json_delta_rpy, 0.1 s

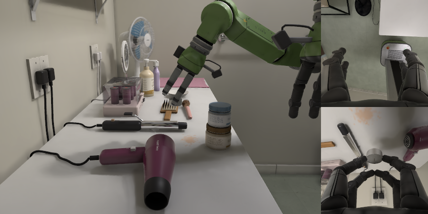R 599 -103 148, 50 -6 -86, 13 99 1, 32, tips 18 -24 146, 18 24 146, -18 7 141, -18 -7 141. L 350 245 196, 0 14 -99, 0 -99 -14, 126, tips 18 74 147, 18 -74 147, -18 -74 147, -18 74 147. Camera 589 659 337, 5 -96 -28, -100 -5 -1

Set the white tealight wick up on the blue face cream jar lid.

{"right": {"position": {"x": -21.3, "y": 3.2, "z": 6.9}, "grip": 0.14}}
